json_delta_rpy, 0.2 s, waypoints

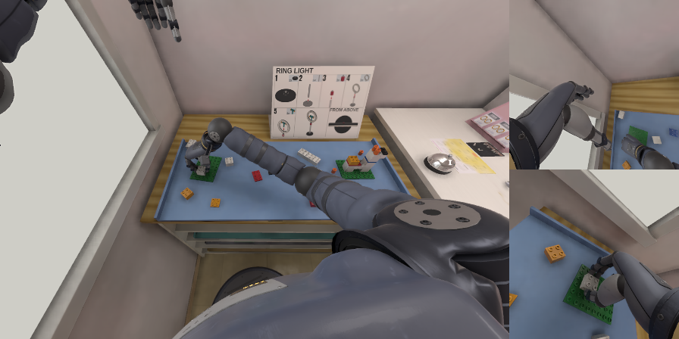R 567 2 900, 0 0 -100, 55 84 0, 26, tips 15 26 124, 24 67 125, 7 68 125, -10 42 56, -22 42 51. L 649 -45 1311, 0 0 -100, -98 -18 0, 96, tips 15 12 123, 21 -106 124, 4 -106 125, -13 -107 122, -28 -104 102. Head -24 53. Camera 118 -29 1429, 55 -24 -80, -40 -92 0

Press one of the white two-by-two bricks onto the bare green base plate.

{"right": {"position": {"x": 0.2, "y": -1.2, "z": -4.6}, "rotation": {"roll": 0.0, "pitch": 0.0, "yaw": -1.5}, "grip": 0.13, "thumb": {"thumb_x": 4.0, "thumb_y": 18.0, "thumb_z": -5.0}, "index": {"index_x": -1.6, "index_y": -8.2, "index_z": -2.1}, "middle": {"middle_x": -0.5, "middle_y": -7.8, "middle_z": -2.8}, "ring": {"ring_x": 0.7, "ring_y": -0.5, "ring_z": 0.5}, "little": {"little_x": 0.7, "little_y": -0.8, "little_z": 0.6}}, "left": {"position": {"x": 0.0, "y": 0.0, "z": 0.2}, "rotation": {"roll": 0.0, "pitch": 0.0, "yaw": -0.1}}}
